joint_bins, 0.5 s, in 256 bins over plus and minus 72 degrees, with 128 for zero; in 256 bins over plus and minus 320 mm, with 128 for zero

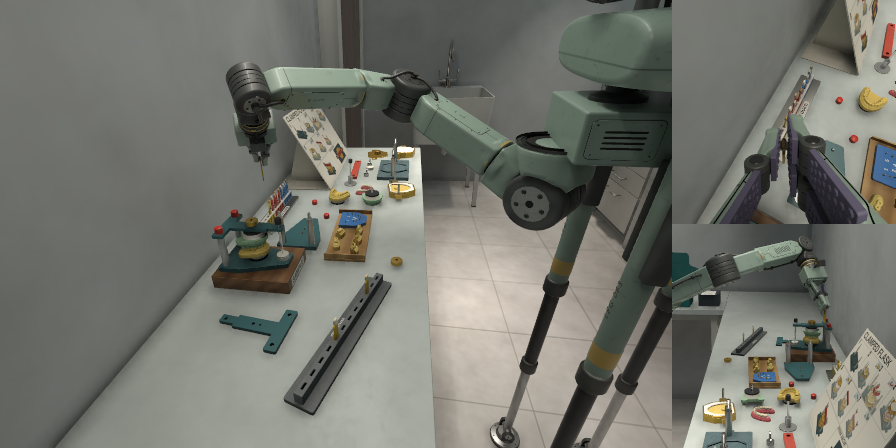R joints 35 116 -87 82 -109 108 100, 852 -61 248, 35 -61 -71, -87 -49 0, 6. Torso joints 592. Base. Camera 427 691 503, 26 -84 -48, -96 -27 -5

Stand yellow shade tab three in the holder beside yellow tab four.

109 113 110 82 120 129 137 0 128 128 128 128
